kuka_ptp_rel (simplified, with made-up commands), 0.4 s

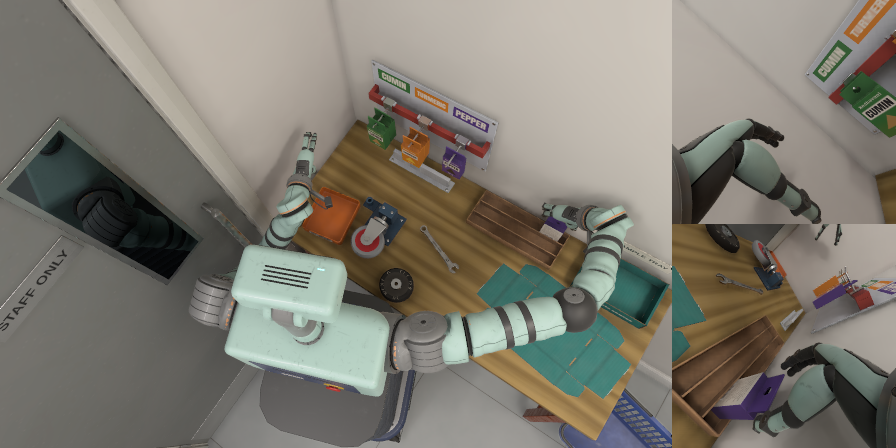R joints 56 83 -81 61 -47 67 54, 473 -523 973, 18 -7 -98, 37 93 0, 66, tips 13 0 104, 18 79 106, 3 79 106. L joints 23 9 -21 131 3 -96 59, 490 148 1123, 64 9 -76, -76 -11 -65, 81, tips 13 10 103, 18 -89 104, 3 -90 105. Torso joints 336. Base. Camera -110 -254 2406, 30 21 -93, 23 -96 -15

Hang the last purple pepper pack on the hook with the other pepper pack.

R: PTP_REL {A1 -3.33, A2 -3.80, A3 0.66, A4 -3.83, A5 1.80, A6 -1.42, A7 -3.00}
R: GRIP(58.1)
R: SET_thumb({thumb_x -0.1, thumb_y 7.0, thumb_z 0.1})
R: SET_index({index_x 0.1, index_y -4.6, index_z 0.0})
R: SET_middle({middle_x -0.1, middle_y -5.7, middle_z 0.0})
L: PTP_REL {A1 -0.03, A2 0.01, A3 0.01, A4 0.05, A5 0.01, A6 -0.01, A7 -0.01}
